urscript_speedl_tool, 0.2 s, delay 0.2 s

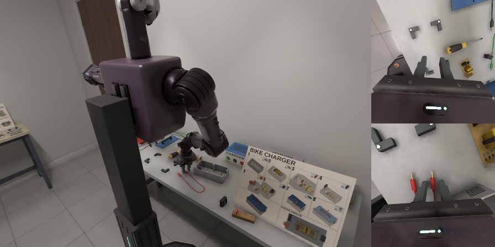R -70 786 1042, -10 98 16, 84 0 54, 28. L -272 644 1161, 10 96 25, 88 -21 43, 30. Base. Camera 1586, -4 41 91, 100 9 0

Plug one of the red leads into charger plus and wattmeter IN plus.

speedl(in_tool([-0.005, -0.001, 0.018, -0.04, 0.00, -0.01]), a=5) # right
rq_move(190) # right
speedl(in_tool([0.000, 0.000, 0.000, 0.00, 0.00, 0.00]), a=5) # left
rq_move(186) # left
set_base([0.000, 0.000, 0.00])
